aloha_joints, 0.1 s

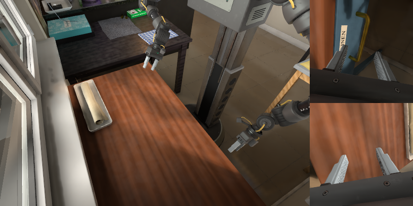R joints 26 47 -98 122 36 -62 -29, 364 -203 910, 58 16 -80, 81 -3 58, 60. L joints 4 62 -96 90 38 -23 -18, 236 459 772, 55 -3 -83, -83 6 -55, 56. Torso joints 939. Camera 783 602 1606, -32 -57 -76, -86 51 -1
[0.078, 1.081, -1.674, 1.577, 0.657, -0.398, -0.312, 0.51, 0.448, 0.817, -1.704, 2.130, 0.637, -1.084, -0.500, 0.54, 0.939]

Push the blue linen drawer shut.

[0.043, 1.147, -1.683, 1.690, 0.717, -0.420, -0.367, 0.54, 0.449, 0.817, -1.704, 2.130, 0.636, -1.084, -0.499, 0.57, 0.939]
